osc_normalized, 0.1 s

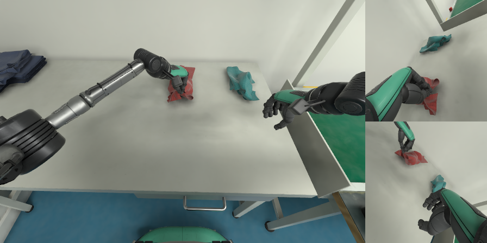R 443 -280 917, 0 0 -100, 96 26 0, 33, tips 15 23 124, 21 70 126, 4 71 125, -13 71 122, -28 73 109. L 634 10 868, 10 -2 -99, -70 71 -9, 0, tips 13 -46 123, 22 -48 125, 3 -51 126, -12 -47 122, -28 -49 110. Base. Head 0 46. Camera 123 0 1314, 62 0 -78, 0 -100 0

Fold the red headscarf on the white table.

[0.000, 0.000, 0.000, 0.000, 0.000, 0.000, 0.32, 0.000, 0.000, 0.000, 0.000, 0.000, 0.000, 0.000, 0.000, 0.000, 0.000, 0.000, 0.000, 0.000, 0.000, 0.000, -0.018, 0.018, 0.057, -0.014, -0.014, 0.000, 1.00, 0.000, 0.000, 0.000, 0.000, 0.000, 0.000, 0.000, 0.000, 0.000, 0.000, 0.000, 0.000, 0.000, 0.000, 0.000, 0.000, 0.000, 0.000, 0.000, 0.000]
